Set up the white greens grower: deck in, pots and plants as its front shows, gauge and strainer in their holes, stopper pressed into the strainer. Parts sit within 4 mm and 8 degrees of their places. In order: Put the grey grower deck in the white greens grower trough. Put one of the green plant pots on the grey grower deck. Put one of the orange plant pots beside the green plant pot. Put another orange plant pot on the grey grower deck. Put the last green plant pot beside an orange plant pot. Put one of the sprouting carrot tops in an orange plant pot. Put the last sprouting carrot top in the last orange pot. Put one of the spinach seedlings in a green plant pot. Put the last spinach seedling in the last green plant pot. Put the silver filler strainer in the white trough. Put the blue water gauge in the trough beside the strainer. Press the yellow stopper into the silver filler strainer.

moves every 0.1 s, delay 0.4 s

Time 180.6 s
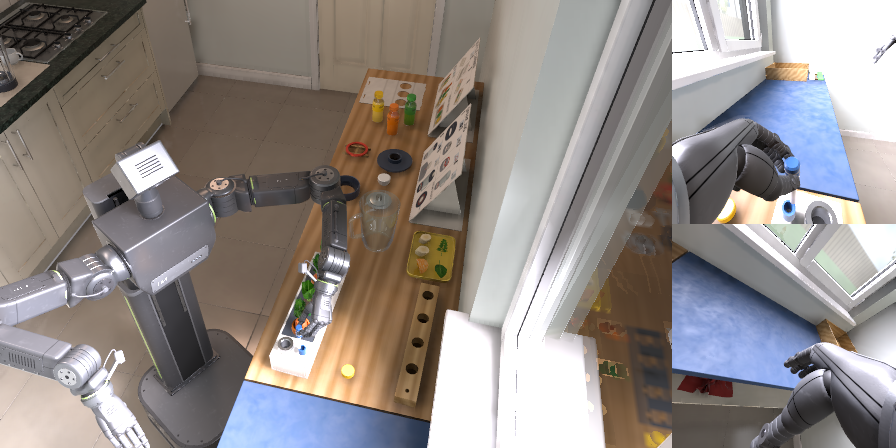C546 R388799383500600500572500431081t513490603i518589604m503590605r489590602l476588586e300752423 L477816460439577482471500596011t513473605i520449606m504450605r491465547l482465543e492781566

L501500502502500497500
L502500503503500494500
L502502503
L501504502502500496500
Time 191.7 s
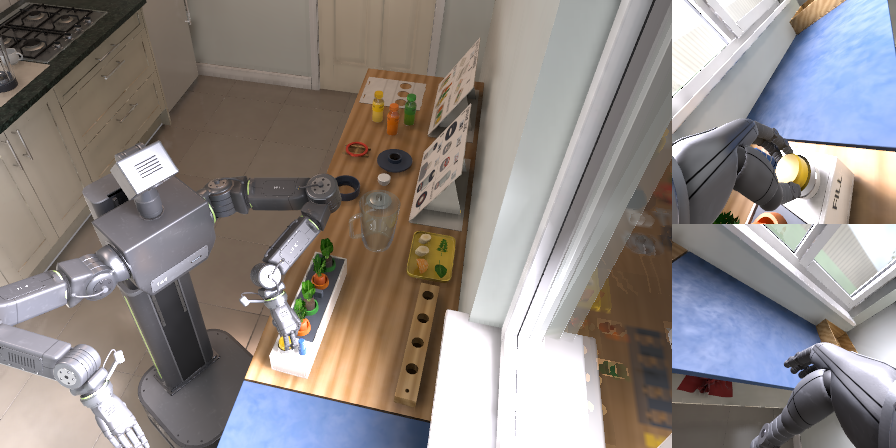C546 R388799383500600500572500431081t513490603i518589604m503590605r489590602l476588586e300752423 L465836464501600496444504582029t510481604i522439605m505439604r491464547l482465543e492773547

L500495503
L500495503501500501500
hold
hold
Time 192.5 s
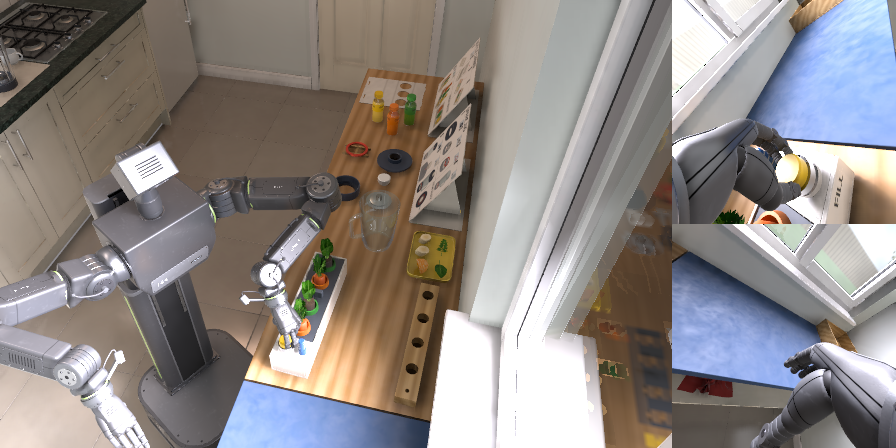C546 R388799382500600500572500431081t513490603i518589604m503590605r489590602l476588586e300752423 L465835465500600497443502582029t510481604i521439605m505439604r491464547l482465543e492772547

Lt500501500i500499500m499500500
Lt500501500m500499500
L500501502t500501500i500498500m500498500
Lt500501500i500498500m500498500
Lt501505500i500495500m500495500r500501501l500500501
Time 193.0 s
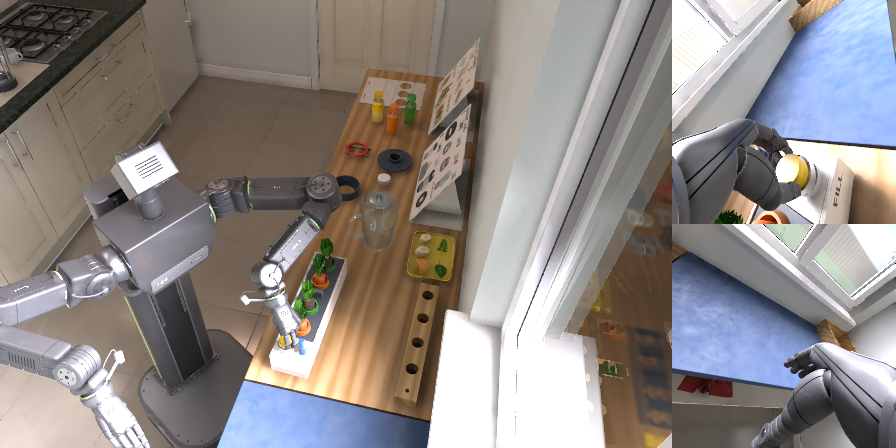C546 R388799383500600500572500431081t513490603i518589604m503590605r489590602l476588586e300752423 L465836465500600498444502582031t510482604i522438605m505438605r491464547l482465543e492773547

Lt502508500i499493500m500493500r500502503l500501503
Lt502506500i499495500m500495500r500501505
L499498501t501502500i499499500m500499500l501502504
L499491501t501500500i499502500m500502500r500500502l501501503
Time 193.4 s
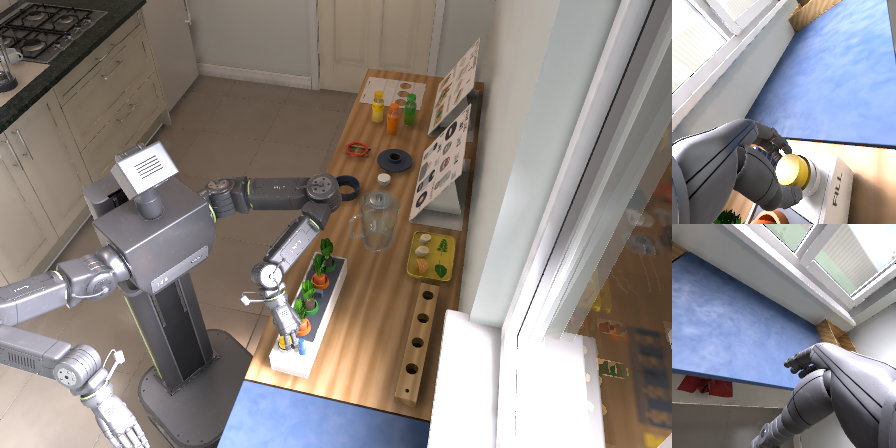C546 R388799383500600500572500431081t513490603i518589604m503590605r489590602l476588586e300752423 L465837465500600498443502582036t510484604i522436605m505435605r491464547l482465543e492773547

L498482501t501502500i499499500m500499500r500500502l501501503
L495468503t501508500i500492500m500493500e497480503
L490456504i500492500r500500502e495473503
L485447505i500495500r500500502l500500501e492462503
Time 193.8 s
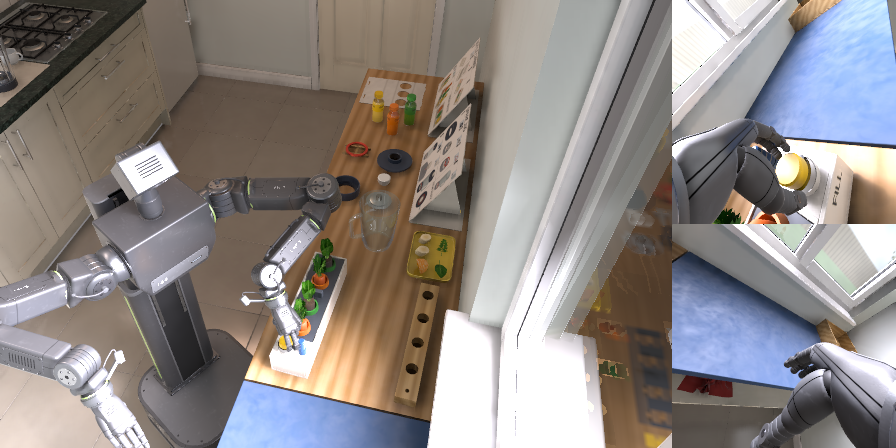C546 R388799383500600500572500431081t513490603i518589604m503590605r489590602l476588586e300752423 L465836465500600498443502582047t512490604i521430605m505430605r491466552l482467547e492773547

L480443506e486450503
L478444506e481445502
L479447506e481452504
L482456506e483461505
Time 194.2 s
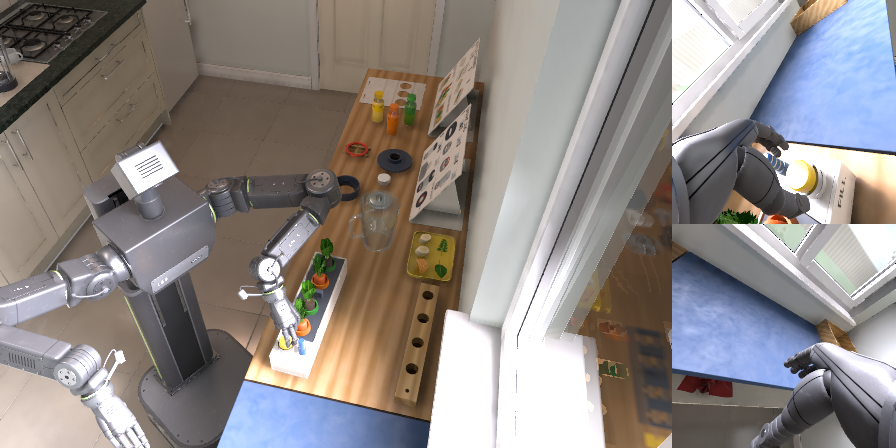C546 R388799383500600500572500431081t513490603i518589604m503590605r489590602l476588586e300752423 L463826465500600497443502582060t513497604i520424605m505425605r492466554l482468549e491765548

L487467505e485469505
L492480504e488478503
hold
hold
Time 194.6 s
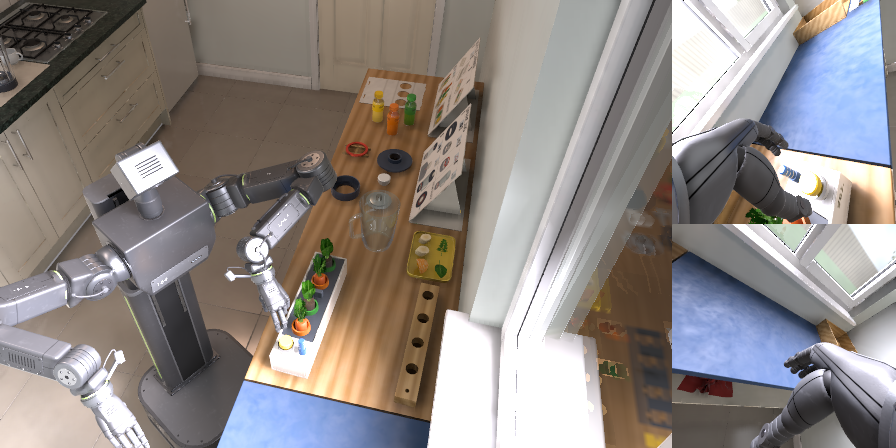C546 R388799383500600500572500431081t513490603i518589604m503590605r489590602l476588586e300752423 L457808467501600497443503582062t513498604i520423605m505424605r492466555l482467550e485749550

L500499501
hold
hold
hold
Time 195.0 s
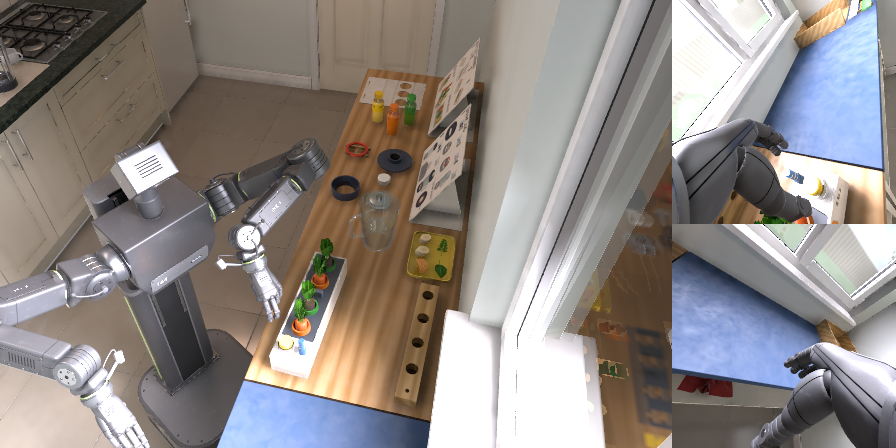C546 R388799383500600500572500431081t513490603i518589604m503590605r489590602l476588586e300752423 L454802468501600498443502582062t513498604i520423605m505424605r492466555l482467550e482744551

hold
hold
hold
hold
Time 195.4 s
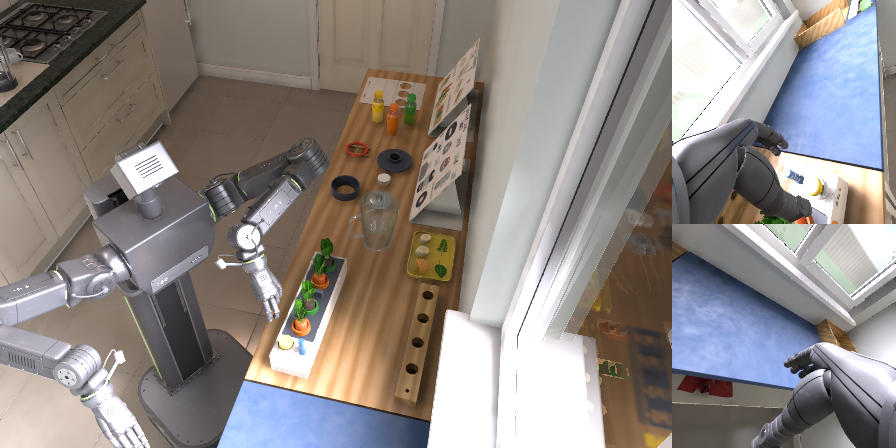C546 R388799383500600500572500431081t513490603i518589604m503590605r489590602l476588586e300752423 L454802467500600498443502582062t513498604i520423605m505424605r492466555l482467550e482744551

hold
hold
hold
hold
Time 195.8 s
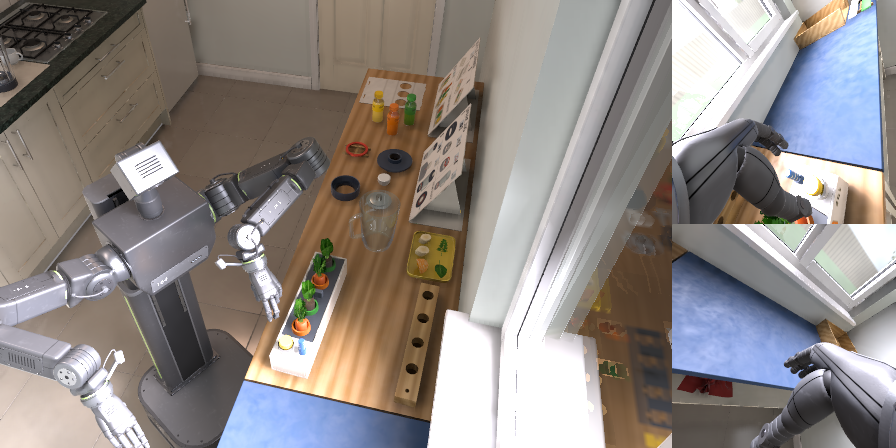C546 R388799383500600500572500431081t513490603i518589604m503590605r489590602l476588586e300752423 L454802467500600498443502582062t513498604i520423605m505424605r492466555l482467550e482744551

done
